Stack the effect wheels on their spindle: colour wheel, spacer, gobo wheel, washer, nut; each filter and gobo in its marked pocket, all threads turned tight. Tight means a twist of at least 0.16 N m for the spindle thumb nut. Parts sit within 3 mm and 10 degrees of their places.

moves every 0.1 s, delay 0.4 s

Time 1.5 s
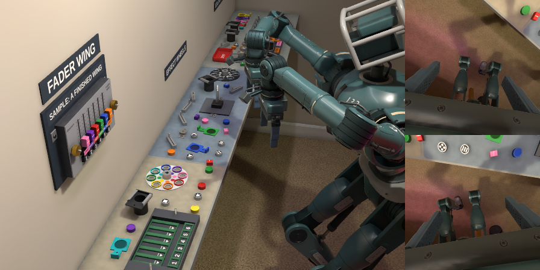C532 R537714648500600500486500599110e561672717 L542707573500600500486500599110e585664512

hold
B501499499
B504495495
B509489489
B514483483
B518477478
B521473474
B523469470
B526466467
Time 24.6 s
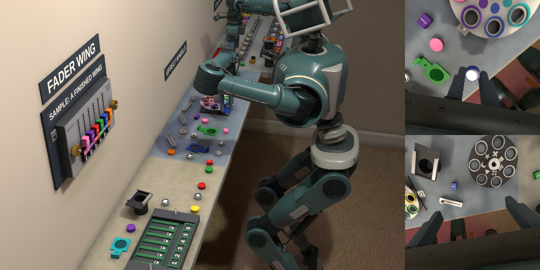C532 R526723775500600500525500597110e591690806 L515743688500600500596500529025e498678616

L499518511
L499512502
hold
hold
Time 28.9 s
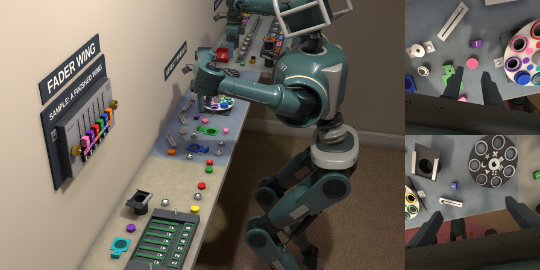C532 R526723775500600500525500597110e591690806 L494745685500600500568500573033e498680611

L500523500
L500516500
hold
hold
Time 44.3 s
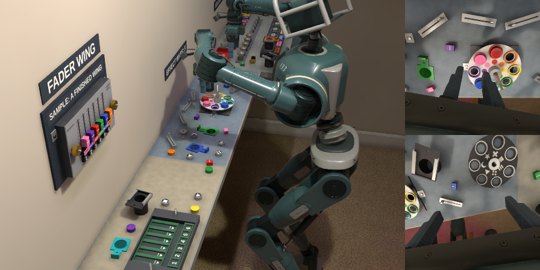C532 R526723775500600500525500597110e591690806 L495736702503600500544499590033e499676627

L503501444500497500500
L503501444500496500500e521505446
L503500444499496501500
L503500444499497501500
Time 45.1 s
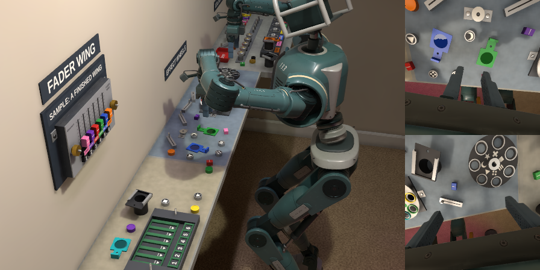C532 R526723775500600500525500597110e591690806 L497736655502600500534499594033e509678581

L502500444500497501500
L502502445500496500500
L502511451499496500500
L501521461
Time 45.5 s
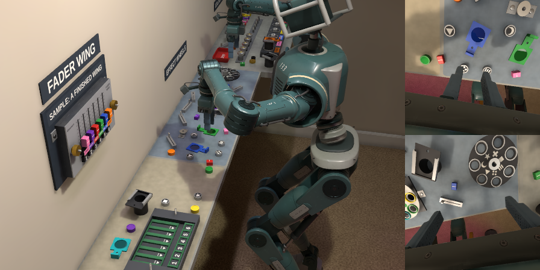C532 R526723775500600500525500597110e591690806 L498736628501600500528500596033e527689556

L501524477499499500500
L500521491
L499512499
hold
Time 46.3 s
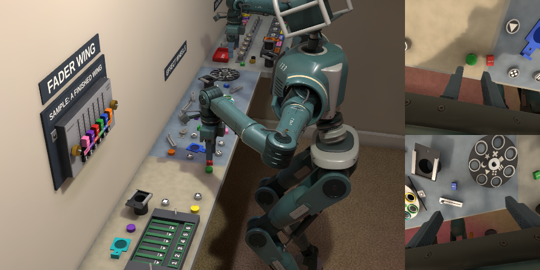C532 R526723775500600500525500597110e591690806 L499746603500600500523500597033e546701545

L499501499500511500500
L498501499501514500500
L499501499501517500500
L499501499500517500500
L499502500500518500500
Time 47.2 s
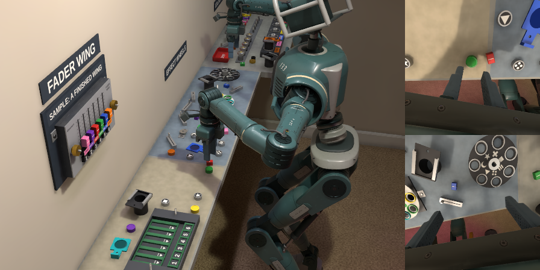C532 R526723775500600500525500597110e591690806 L499746602500600500551500586033e546701545

L499526500
L500522500
L501515500
L500507500
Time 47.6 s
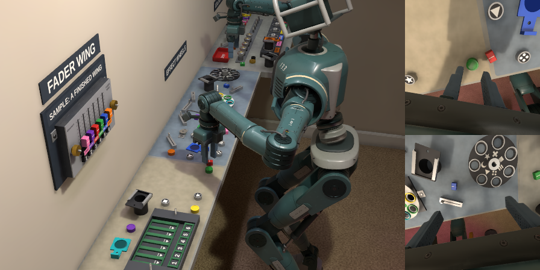C532 R526723775500600500525500597110e591690806 L498751602500600500568500573033e547702545

hold
hold
L500500500500500500483
hold
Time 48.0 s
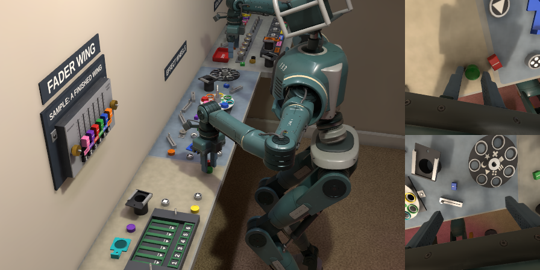C532 R526723775500600500525500597110e591690806 L498759602500600500569500573033e547703545

hold
hold
hold
hold
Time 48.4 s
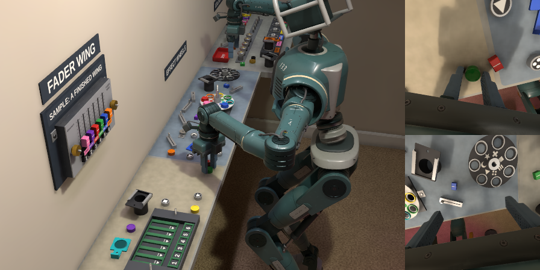C532 R526723775500600500525500597110e591690806 L498759602500600500569500573027e547703545

L500491500
L500481500
L500467500
L500457501
L501450504
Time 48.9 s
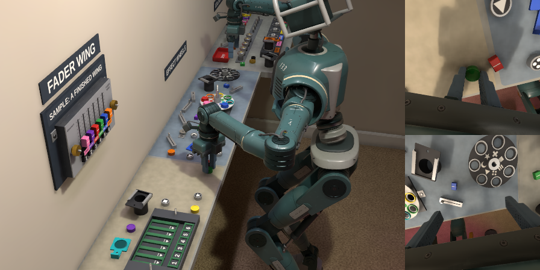C532 R526723775500600500525500597110e591690806 L498758602500600500569500573025e547703545

L502451510
L504463525
L507477540
L509490550499500500500e464476521
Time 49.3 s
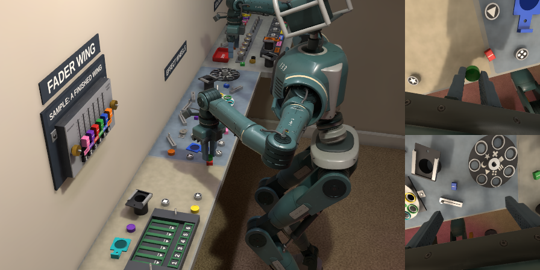C532 R526723775500600500525500597110e591690806 L498741603500600500569500573025e545700545

L509497552
L508500552
L508501553
L508500553e465479538
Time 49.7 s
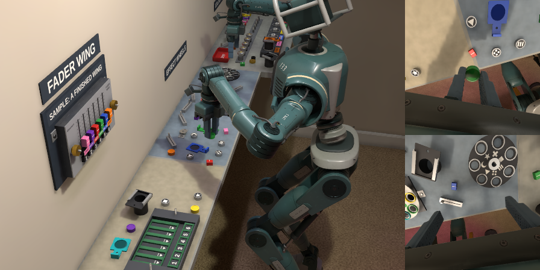C532 R526723775500600500525500597110e591690806 L501730617500600500569500573025e533693552

L509500554e467478543
L509500554
L508501553
L508500553
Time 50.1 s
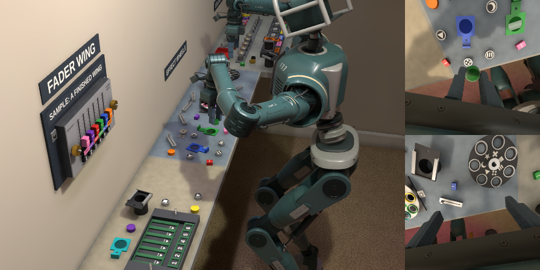C532 R526723775500600500525500597110e591690806 L504730639500600499569501573025e517684566

L508500553e481485553
L508500553
L508500553
L508501553
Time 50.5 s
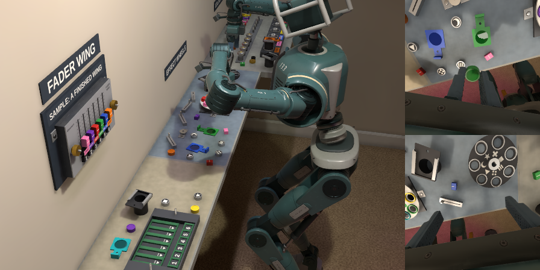C532 R526723775500600500525500597110e591690806 L508730661500600500569500573025e505677587

L507500553
L508500553e501494554
L508500553
L508500553
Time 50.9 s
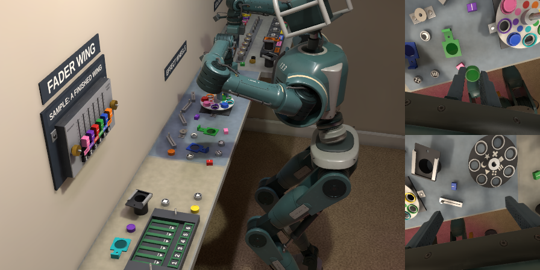C532 R526723775500600500525500597110e591690806 L512730684500600500569500573025e500673610

L508501552
L507508548
L506517542
L503530525
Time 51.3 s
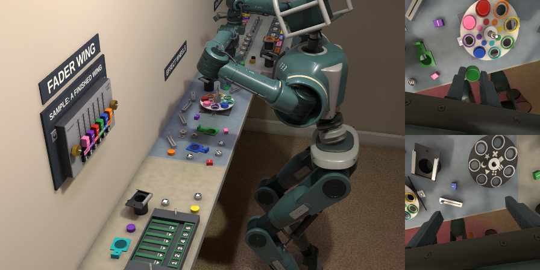C532 R526723775500600500525500597110e591690806 L515730703500600500569500573025e501671627

L500539509e498516510
L499535500
L499524499
L500512499
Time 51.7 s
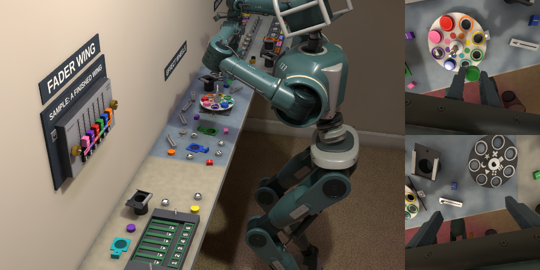C532 R526723775500600500525500597110e591690806 L518735722500600500569500573025e505675647

hold
hold
L499500500
hold
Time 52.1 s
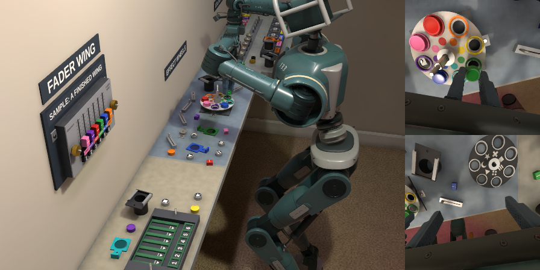C532 R526723775500600500525500597110e591690806 L518748723500600500569500573025e504681650

L498504502
L498507503
L498509502499499500500
L500509500499499501500
L500508499499500502500
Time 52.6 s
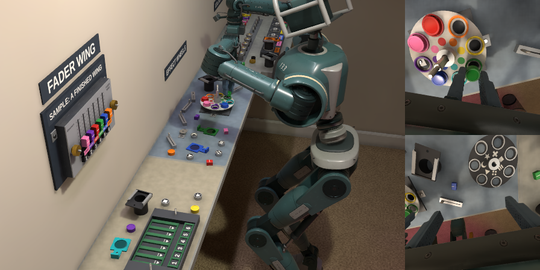C532 R526723775500600500525500597110e591690806 L518748723500600500569500573025e504681650

L501507499
L500509498498500502500
L500511498498500502500
hold
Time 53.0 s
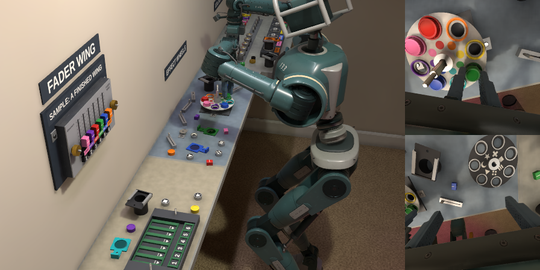C532 R526723775500600500525500597110e591690806 L518752724499600500568501573025e504683652

hold
hold
L500504498
L500501498499500500510
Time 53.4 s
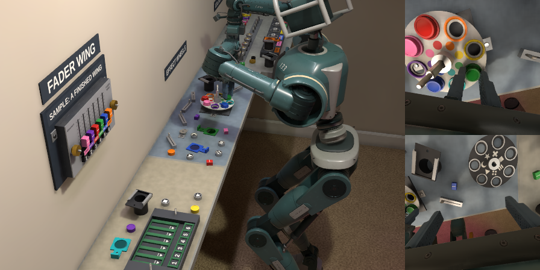C532 R526723775500600500525500597110e591690806 L518753724496600498568504573025e505683653

L500500498499500500508
hold
hold
L500498500
L500490500
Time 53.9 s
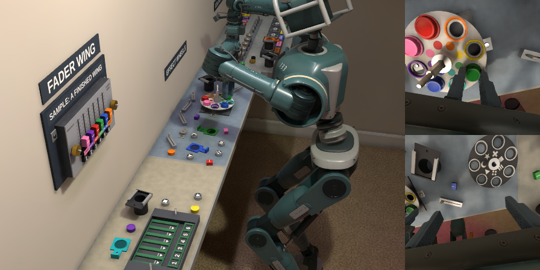C532 R526723775500600500525500597110e591690806 L518753723496600498568504573032e505682652

L500480500
L500466500
L500455498
L499456488500498500500
L496465474500496500500e498479473
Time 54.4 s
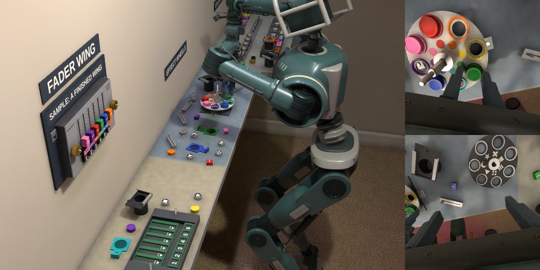C532 R526723775500600500525500597110e591690806 L518751723496600498568504573033e505682652

L493480459500495499500e493484460
L492493449500494499500
L491500445500493499500
L491501444500492500500
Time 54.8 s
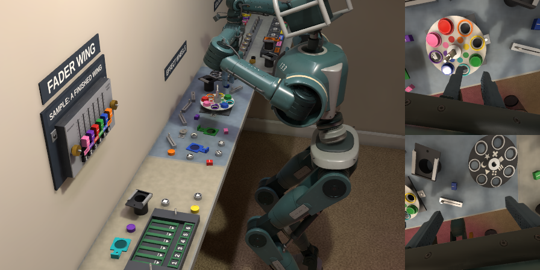C532 R526723775500600500525500597110e591690806 L517733720496600498567504574033e505672645

L491501444500492500500
L491501444500493500500e502500443
L491500444499493499500e506502443
L491500444499492499500e510504443
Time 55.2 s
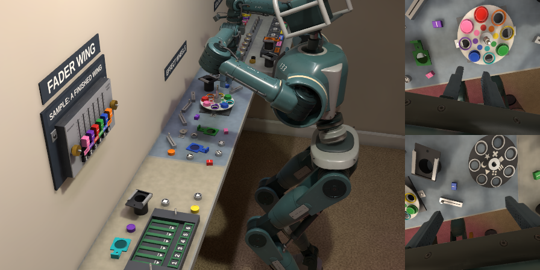C532 R526723775500600500525500597110e591690806 L514730699497600498560503580033e501670624

L491501444500492499500
L491500445500493500500
L491500445500493500500
L491500445500493500500
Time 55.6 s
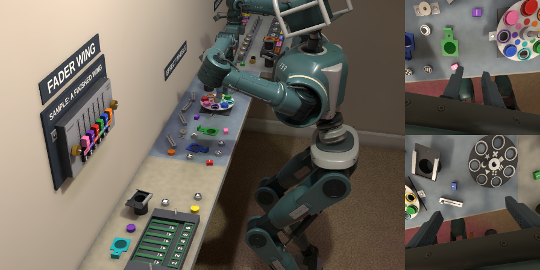C532 R526723775500600500525500597110e591690806 L510730679497600499553503585033e502670605

L491500444500493499500e531517450
L491500445500493499500e534518454
L491500446500493500500e536520458
L490500445499493500500
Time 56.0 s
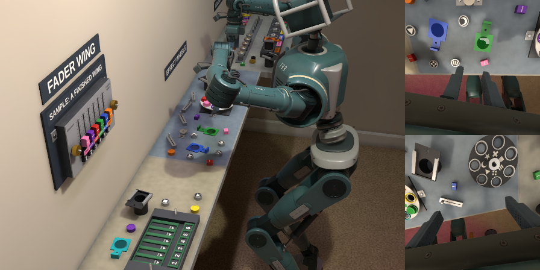C532 R526723775500600500525500597110e591690806 L506730653498600499542502591033e512678576

L490500444499492500500
L490500445500492500500
L490500445500493500500
L490499445500493500500
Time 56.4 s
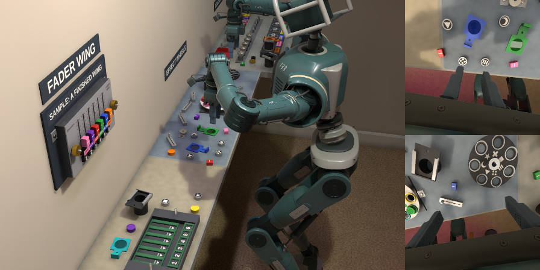C532 R526723775500600500525500597110e591690806 L502730633499600500533501594033e523684561

L490499445500493500500
L489500444500493500500
L489500444499493500500
L489500445499492500500
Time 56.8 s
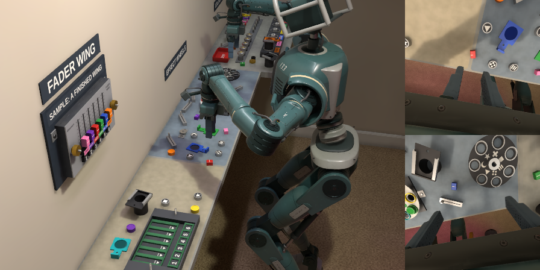C532 R526723775500600500525500597110e591690806 L498730607499600500522501598033e542697547

L490499445500492500500
L490500445500493500500
L490503446500492500500e508508499
L490509450500492500500e505506500
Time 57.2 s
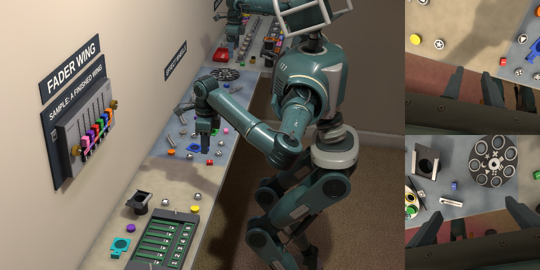C532 R526723775500600500525500597110e591690806 L494730583499600500512500599033e553703543

L491523462499494500500e507507500
L494535475e509506499
L496534489e509506499
L498525496
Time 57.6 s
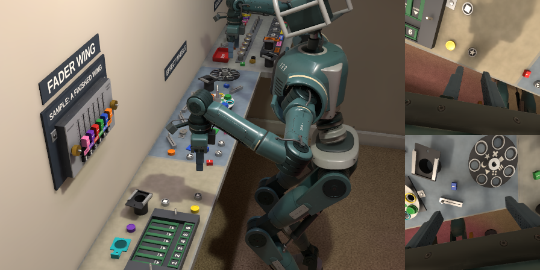C532 R526723775500600500525500597110e591690806 L490731561500600501500499600033e557706542

L499512500
hold
hold
hold
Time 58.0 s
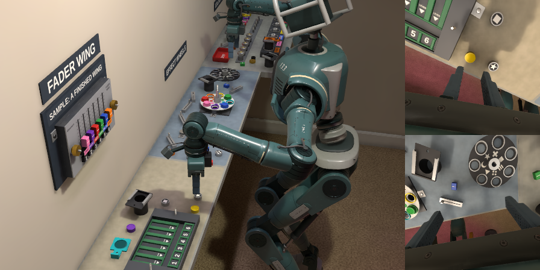C532 R526723775500600500525500597110e591690806 L489744552500600500497500600033e560708542

L499509498
L498518496
L498526496501500500500
L498528498
